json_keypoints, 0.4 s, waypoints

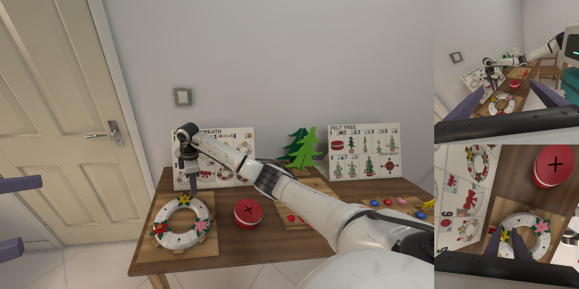R 577 -245 883, 2 -1 -100, -92 39 -2, 28. L 437 98 1164, 3 -96 -28, -100 -2 -3, 128. Base. Head -36 30. Camera 143 -53 1365, 70 -51 -50, -59 -81 0
{"right": {"points": [575.0, -244.5, 1003.4, 599.0, -254.7, 883.9, 555.3, -236.1, 883.0]}, "left": {"points": [434.3, 213.0, 1197.6, 363.4, 96.4, 1162.2, 511.4, 99.3, 1166.0]}, "base": [0.0, 0.0, 0.000], "head": [-0.627, 0.525]}

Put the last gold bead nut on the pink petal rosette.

{"right": {"points": [484.3, -358.0, 1002.3, 508.8, -362.5, 882.5, 461.8, -355.1, 882.1]}, "left": {"points": [434.2, 212.6, 1198.0, 363.4, 96.0, 1162.3, 511.3, 98.9, 1166.2]}, "base": [-0.2, 0.1, 0.000], "head": [-0.625, 0.526]}
